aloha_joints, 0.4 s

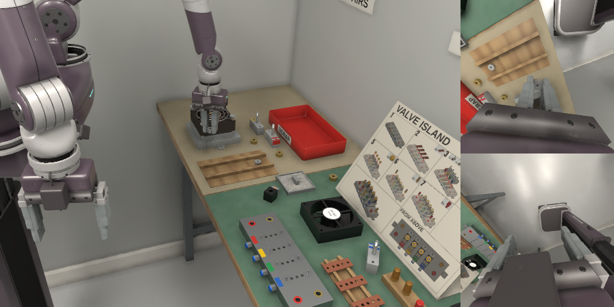R joints 45 -6 35 130 0 20 41, 218 -344 299, 0 0 -100, -100 -6 0, 94. L joints 15 44 30 92 -2 13 62, 420 287 128, 0 1 -100, -97 25 0, 18. Torso joints 922. Base. Camera 455 -880 799, 2 84 -55, 100 -1 2
[0.263, 0.776, 0.530, 1.599, -0.034, 0.230, 1.085, 0.19, 0.781, -0.098, 0.608, 2.274, 0.006, 0.352, 0.720, 1.00, 0.922, 0.000, 0.000, 0.000]

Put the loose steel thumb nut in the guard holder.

[0.158, 0.839, 0.530, 1.548, -0.021, 0.221, 0.240, 0.00, 0.782, -0.098, 0.608, 2.274, 0.007, 0.352, 0.718, 1.00, 0.922, 0.000, 0.000, 0.000]
